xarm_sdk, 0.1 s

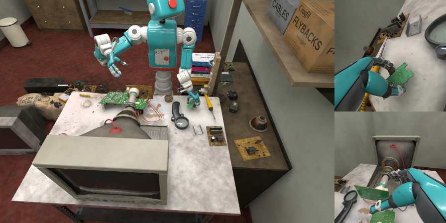R 390 -155 287, 16 79 -60, 98 -19 1, 63, tips 10 -8 81, 14 69 82, 3 70 83, -8 70 80, -19 69 68. L 352 186 35, 13 -6 -99, -44 -90 0, 41, tips 10 -5 82, 16 -57 83, 4 -57 82, -7 -27 42, -14 -26 38. Camera 1073 76 801, -65 -3 -76, -5 100 1
right.set_servo_cartesian([390.1, -155.0, 286.8, 178.7, -53.3, 80.0])
right.set_gripper_position(850)
right.move_thumb(9.8, -7.6, 81.3)
right.move_index(13.9, 69.4, 82.1)
right.move_middle(2.6, 69.8, 82.7)
right.move_ring(-8.3, 70.1, 80.3)
right.move_little(-18.6, 68.6, 67.6)
left.set_servo_cartesian([352.1, 186.0, 35.3, -179.8, -8.1, -26.2])
left.set_gripper_position(555)
left.move_thumb(9.9, -5.4, 82.5)
left.move_index(15.9, -56.9, 82.6)
left.move_middle(4.2, -56.6, 82.4)
left.move_ring(-6.6, -27.3, 41.6)
left.move_little(-14.1, -25.9, 37.7)

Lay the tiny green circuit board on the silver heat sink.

right.set_servo_cartesian([390.0, -155.0, 286.8, 178.6, -53.3, 80.1])
left.set_servo_cartesian([366.8, 188.3, 55.9, -179.8, -8.0, -29.0])
left.set_gripper_position(357)
left.move_thumb(9.9, -7.9, 82.5)
left.move_index(15.9, -56.0, 82.6)
left.move_middle(4.2, -55.1, 82.5)
left.move_ring(-6.7, -27.4, 41.5)
left.move_little(-13.7, -25.9, 38.4)
